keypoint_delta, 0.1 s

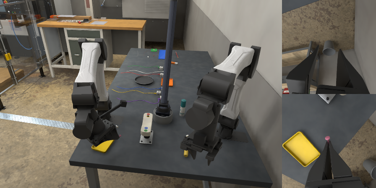R -95 557 597, 35 93 7, 67 -19 -72, 3. L 196 496 431, -11 95 -29, 82 -8 -57, 44. Camera 643, 0 51 86, 100 0 0

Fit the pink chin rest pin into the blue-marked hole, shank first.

R519491488531487505524487511 L480497530477493486493494488
